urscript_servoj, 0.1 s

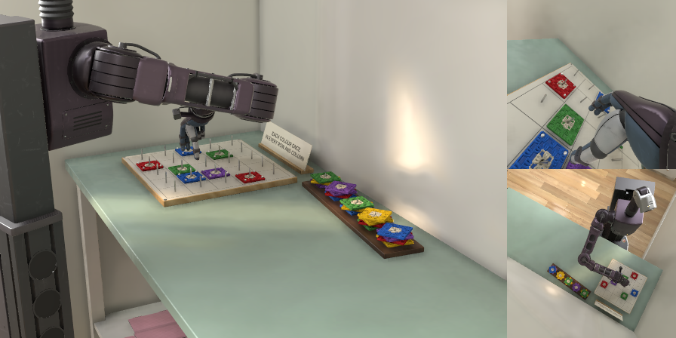R joints 72 20 -93 96 66 -46 11, 462 103 70, 1 0 -100, 34 94 0, 68, tips 13 -1 105, 20 79 106, 5 80 106, -8 35 53, -18 32 48. Torso joints 669. Base. Camera -774 -1384 717, 66 67 -34, 71 -70 -1
servoj([1.2642, 0.3433, -1.6235, 1.6688, 1.1493, -0.8047, 0.1842])
rq_move(39)
set_thumb([0.013, -0.001, 0.105])
set_index([0.020, 0.079, 0.106])
set_middle([0.005, 0.080, 0.106])
set_ring([-0.008, 0.035, 0.053])
set_little([-0.018, 0.032, 0.048])
set_torso([0.669])
set_base([0.000, 0.000, 0.0000])

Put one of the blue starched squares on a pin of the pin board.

servoj([1.2683, 0.4681, -1.6058, 1.7686, 1.1333, -0.8198, 0.2213])
rq_move(38)
set_middle([0.005, 0.081, 0.106])
set_ring([-0.008, 0.035, 0.054])
set_base([0.000, 0.000, -0.0001])
